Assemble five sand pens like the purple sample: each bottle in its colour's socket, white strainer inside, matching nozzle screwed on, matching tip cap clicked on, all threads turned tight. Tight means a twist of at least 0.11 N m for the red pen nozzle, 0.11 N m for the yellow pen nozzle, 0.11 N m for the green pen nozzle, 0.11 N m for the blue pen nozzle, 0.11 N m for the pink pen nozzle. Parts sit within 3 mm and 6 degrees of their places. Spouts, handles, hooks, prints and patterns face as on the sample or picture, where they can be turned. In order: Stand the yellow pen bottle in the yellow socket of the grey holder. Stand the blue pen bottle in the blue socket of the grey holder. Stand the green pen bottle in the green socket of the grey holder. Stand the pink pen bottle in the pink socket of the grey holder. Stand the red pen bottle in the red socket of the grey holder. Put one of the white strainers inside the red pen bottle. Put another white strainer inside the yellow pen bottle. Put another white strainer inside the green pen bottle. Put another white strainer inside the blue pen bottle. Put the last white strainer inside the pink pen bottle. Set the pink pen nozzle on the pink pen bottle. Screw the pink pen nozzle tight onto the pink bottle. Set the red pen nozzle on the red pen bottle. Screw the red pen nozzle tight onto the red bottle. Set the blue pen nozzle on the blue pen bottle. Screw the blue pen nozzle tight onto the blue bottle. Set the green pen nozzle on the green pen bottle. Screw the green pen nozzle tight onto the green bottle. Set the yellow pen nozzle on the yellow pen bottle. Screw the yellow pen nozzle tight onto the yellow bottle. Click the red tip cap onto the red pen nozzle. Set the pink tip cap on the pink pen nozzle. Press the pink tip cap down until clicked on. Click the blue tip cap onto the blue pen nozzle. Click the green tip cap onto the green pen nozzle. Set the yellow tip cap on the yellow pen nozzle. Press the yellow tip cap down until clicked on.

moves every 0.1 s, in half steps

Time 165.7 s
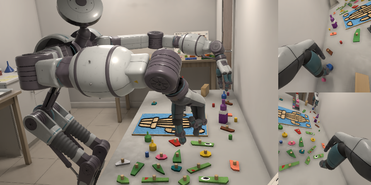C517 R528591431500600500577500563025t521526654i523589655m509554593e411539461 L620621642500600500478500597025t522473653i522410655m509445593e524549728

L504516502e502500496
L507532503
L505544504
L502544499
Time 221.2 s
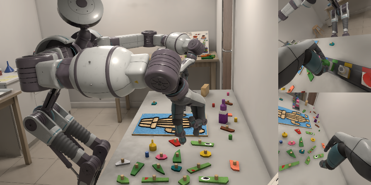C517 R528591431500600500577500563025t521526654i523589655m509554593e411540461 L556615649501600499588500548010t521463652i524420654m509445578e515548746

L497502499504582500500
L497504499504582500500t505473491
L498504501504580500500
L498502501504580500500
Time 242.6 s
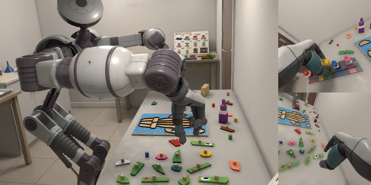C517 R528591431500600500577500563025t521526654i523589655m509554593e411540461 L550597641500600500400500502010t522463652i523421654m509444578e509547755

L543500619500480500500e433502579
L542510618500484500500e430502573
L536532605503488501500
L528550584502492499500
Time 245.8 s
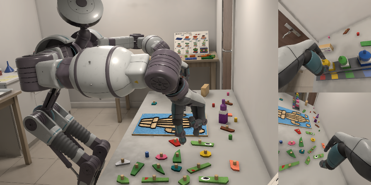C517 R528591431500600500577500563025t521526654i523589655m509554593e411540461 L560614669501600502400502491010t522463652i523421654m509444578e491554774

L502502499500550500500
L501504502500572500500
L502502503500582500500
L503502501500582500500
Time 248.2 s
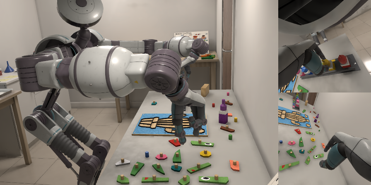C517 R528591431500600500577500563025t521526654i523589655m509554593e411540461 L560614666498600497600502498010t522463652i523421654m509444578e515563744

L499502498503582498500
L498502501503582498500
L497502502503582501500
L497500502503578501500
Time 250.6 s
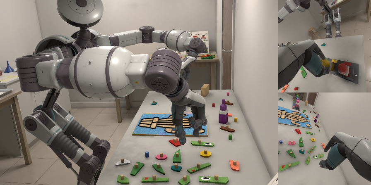C517 R528592431500600500577500563025t521526654i523589655m509554593e411540461 L560614667500600502583499556020t522470653i523414655m509446590e509541755

L499498503497388499500m500500502
L499496503496390498500e420492587
L498500504496392498500
L501498502496400498500m500500501
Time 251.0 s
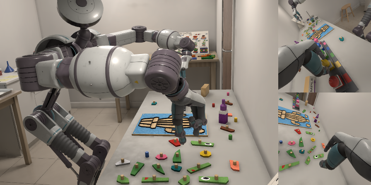C517 R528591431500600500577500563025t521526654i523589655m509554593e411540461 L560614668499600502521498598020t522470653i523414655m509446592e495540771

L499498503496412498500e439492554
L500498500496420498500
L498498501498428497500
L498500501498432497500e467488523
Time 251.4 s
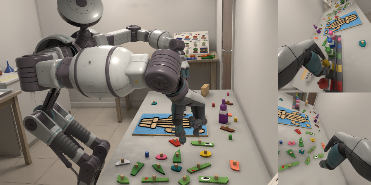C517 R528591431500600500577500563025t521526654i523589655m509554593e411539461 L560614668499600501465498594020t522470653i523414655m509446593e485538779

L498498501498434497500
L498498501499436498500e487482506
L497500499499436498500
L499500498501438497500
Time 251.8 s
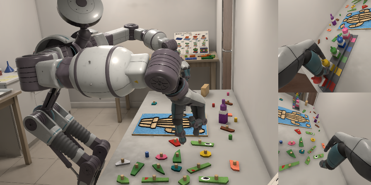C517 R528591431500600500577500563025t521526654i523589655m509554593e411539461 L560614668499600500428499569020t522470653i523414655m509446593e482535781

L499500498501434497500e513498490
L500498500502430499500
L500498500501424497500e534490472
L499500498502416499500
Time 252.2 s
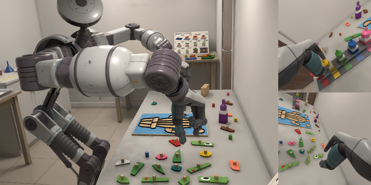C517 R528591431500600500577500563025t521526654i523589655m509554593e411539461 L560614668499600500404499528020t522470653i523414655m509446593e485534778

L499500498502406499500e568484439
L498498497502398499500
L499500498503392498500e591478404
L499500498504390500500
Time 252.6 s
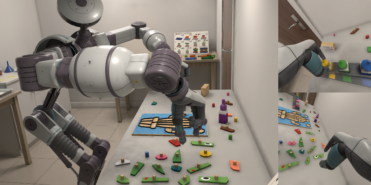C517 R528591431500600500577500563025t521526654i523589655m509554593e411539461 L560614668500600498408499461020t522470653i523414655m509446593e499532765

Re500496500 L500500496506390501500e585488394
L498502497504408502500
L498500497506448501500
hold
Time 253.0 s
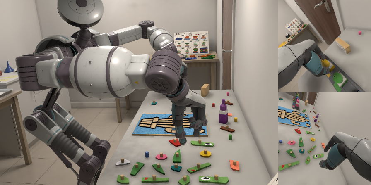C517 R528592431500600500577500563025t521526654i523589655m509554593e411539461 L560614668500600499446500416020t522470653i523414655m509446593e511531750

L498498501503498501500
hold
Lt500498500i500502500
L502500499500502500500t500495500i501506500
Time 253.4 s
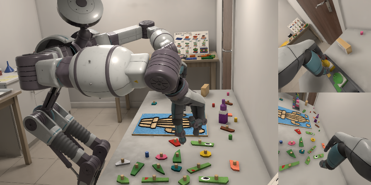C517 R528591431500600500577500563025t521526654i523589655m509554593e411539461 L559614668500600500447500415020t522470653i523414655m509446593e512531750

L500500500500504500500t500495500
Lt500495500i501506500
L498500501500506500500t500496500i500501500
L501502502498530501500t500491498i501510497m500500499
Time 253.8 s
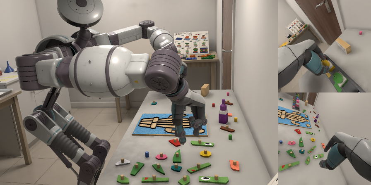C517 R528591431500600500577500563025t521526654i523589655m509554593e411539461 L559614668500600500445500417013t522466654i524419655m509446593e512531750

L501504502498558501500t501481494i503521493m500500496
L499504503500576500500t502471489i505531488
L499502503500582500500t503472490i505529489m500500496
L501502502500582500500t503472490i505529489m500500496
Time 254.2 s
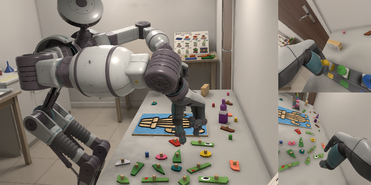C517 R528591431500600500577500563025t521526654i523589655m509554593e411539461 L560614668499600501414500450010t522463653i523421654m509446589e503533761

L501502502498582501500m500500496
L500502500497582499500m500500496
L501502502496584500500
L501502502496584500500m500500496
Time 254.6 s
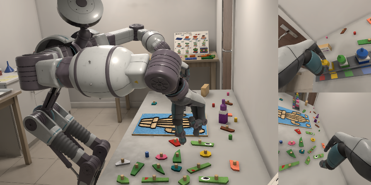C517 R528591431500600500577500563025t521526654i523589655m509554593e411539461 L560614668499600502400499504010t522463653i523421654m509446584e491537774

L501504502498582501500
L501504502498582501500i505530489m500500496
L503502501498582501500
L501502502497582502500m500499498
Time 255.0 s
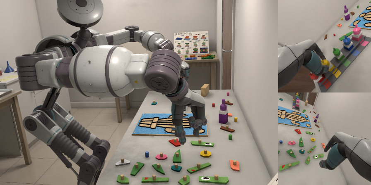C517 R528591431500600500577500563025t521526654i523589655m509554593e411539461 L560615668500600502414499551010t522463653i523421654m509445580e482539781

L503504501497582502500
L503504501497582502500
L503504501498582501500
L503502501499582503500
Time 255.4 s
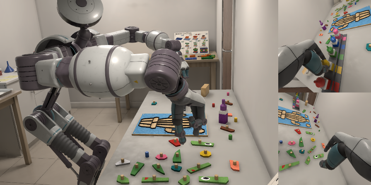C517 R528591431500600500577500563025t521526654i523589655m509554593e411539461 L560615668501600501461500592010t522463653i523421655m509445579e483541780

L503502501499582503500
L503504498499582503500
L501504497501582502500
L501504497501582502500
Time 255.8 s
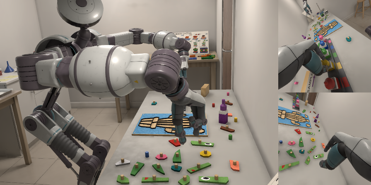C517 R528591431500600500577500563025t521526654i523589655m509554593e411539461 L560615668501600500515500599010t522463653i523421655m509445579e492544773

L502504499501582502500
L502504499501584502500
L501504497503584501500
L501502497503582501500
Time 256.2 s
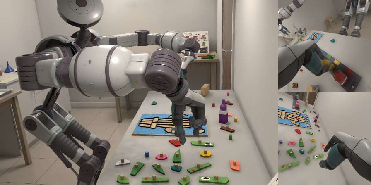C517 R528591431500600500577500563025t521526654i523589655m509554593e411539461 L560615667500600499566500575010t522463653i523421655m509445579e503547762

L501502497503582501500
L501504497503582501500
L501504497503582501500
L501502497503582501500
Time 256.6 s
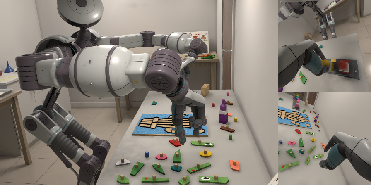C517 R528591431500600500577500563025t521526654i523589655m509554593e411539461 L560615667500600499596500528010t522463653i523421655m509445579e513549750

L499502498504582500500
L499504498504582500500
L499502498502584499500
L499502498502584499500
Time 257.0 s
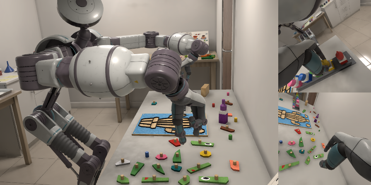C517 R528591431500600500577500563025t521526654i523589655m509554593e411539461 L560615667500600499596500472010t522463653i523421655m509445579e518550741

L499502498502582499500
L499502498502580499500
L499502498502556499500
L499502498502528499500
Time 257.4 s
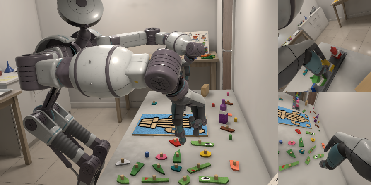C517 R528591431500600500577500563025t521526654i523589655m509554593e411539461 L560615667499600500570500429010t522463653i523421655m509445579e520543737

hold
hold
hold
L500502500500502500500t501483495i503518494e501476494
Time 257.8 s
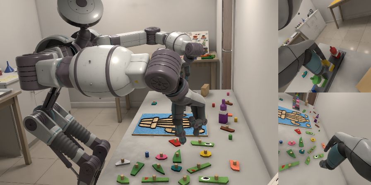C517 R528591431500600500577500563025t521526654i523589655m509554593e411539461 L560615667500600500568500427010t522463653i523421655m509445579e521542737

Lt500497499i500503499e502470492
Re499506498 L500502500500502500500t500501500i500499500
hold
Li500499500
